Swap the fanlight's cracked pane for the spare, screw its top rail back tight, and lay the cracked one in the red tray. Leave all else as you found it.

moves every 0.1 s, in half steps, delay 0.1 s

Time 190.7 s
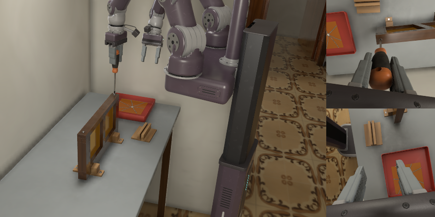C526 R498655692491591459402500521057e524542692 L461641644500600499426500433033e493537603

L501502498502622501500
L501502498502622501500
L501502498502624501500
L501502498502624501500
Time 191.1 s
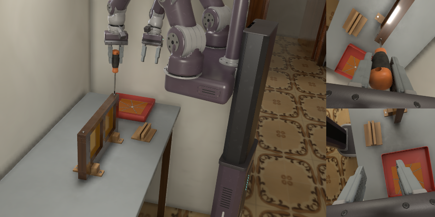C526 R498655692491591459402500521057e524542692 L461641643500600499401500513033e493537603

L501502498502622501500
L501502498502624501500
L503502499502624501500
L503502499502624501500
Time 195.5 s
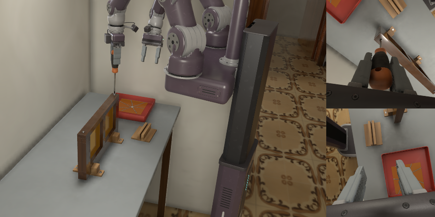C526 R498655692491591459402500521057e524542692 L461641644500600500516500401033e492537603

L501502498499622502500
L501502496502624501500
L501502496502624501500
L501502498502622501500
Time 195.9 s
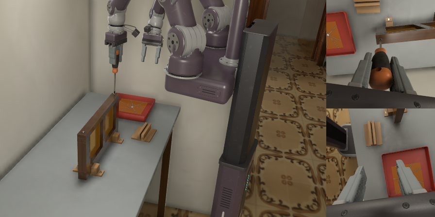C526 R498655692491591459402500521057e524542692 L461641644500600500434500425033e492537603

L501502498501622503500
L501502498502622501500
L501502498502624501500
L501502498502624501500
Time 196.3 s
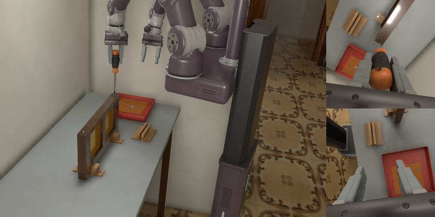C526 R498655692491591459402500521057e524542692 L461641644500600499400500502033e492537603

L503502499502624501500
L503502499502622501500
L501502498502622501500
L501502498502622501500
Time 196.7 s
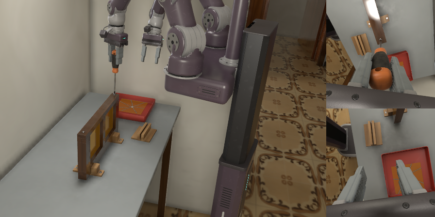C526 R498655692491591459402500521057e524542692 L461641644500600499438500579033e493537603

L501502498502624501500
L503502499500624500500
L503502499500620500500
L501502498502606501500
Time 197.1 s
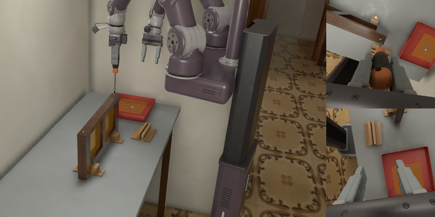C526 R498655692491591458402500521057e524542692 L461641644499600499521501598033e493537603

L501502496503588499500
L501502496503552499500
L501502496500520500500
hold
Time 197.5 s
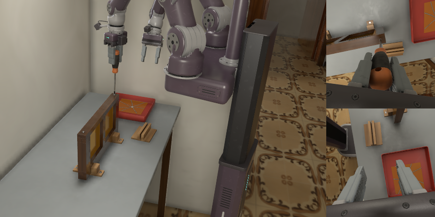C526 R498655692491591459402500521057e524542692 L461641644500600500558500581033e492537603

hold
L503496497500476500500
L503490497502448501500
L501490496502416501500
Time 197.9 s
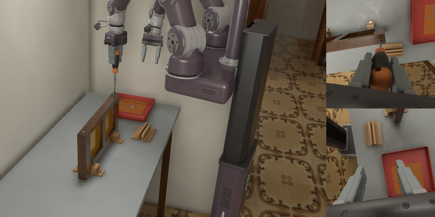C526 R498655692491591458402500521057e524542692 L461640644499600500536500593033e493537602

L501494496501394498500
Re500502500 L503496497501382498500e494496506
L503498497500378500500
L501498496500380500500
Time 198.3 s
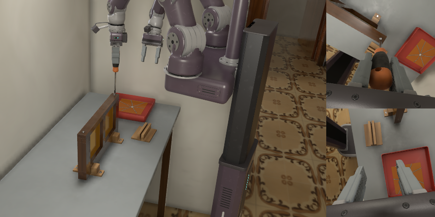C526 R498655692491591458402500521057e524542691 L461640644500600500463500593033e493535603

L501498496500380500500
L501496498500380500500
L503498499500380500500
L503498497500378500500
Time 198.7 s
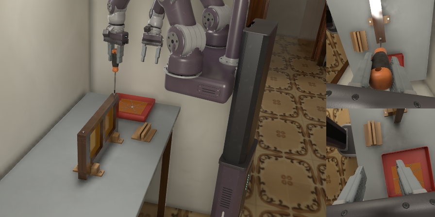C526 R498655692491591459402500521057e524542691 L461640644500600500405500531033e493536603

L501498496500380500500
L501498496503380499500
L501498498503378499500
L501498498500380500500
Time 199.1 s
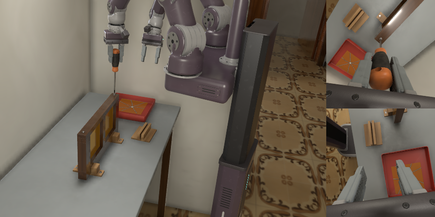C526 R498655692491591458402500521057e524542691 L461640644500600500415500447033e492536603

L501498498500378500500
L503498497500380500500
L503498497500380500500
L501498496500380500500
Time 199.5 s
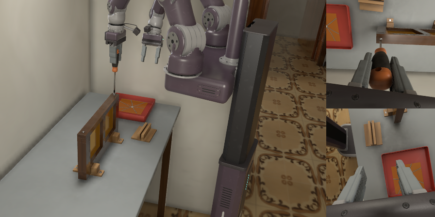C526 R498655692491591458402500521057e524542691 L461640644500600499487499401033e493536603

L501498498502378501500
L501498498502378501500
L501498496502382501500
L501502496500396500500
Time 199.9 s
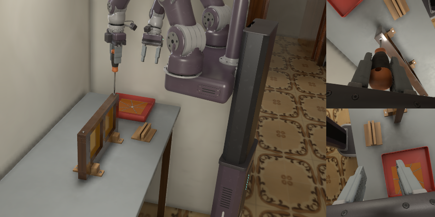C526 R498655692491591458402500521057e524542691 L461640644500600500568500427033e493536603

L501504496500418500500
L501506498500474500500
L501506496502532501500
L501504496500578500500
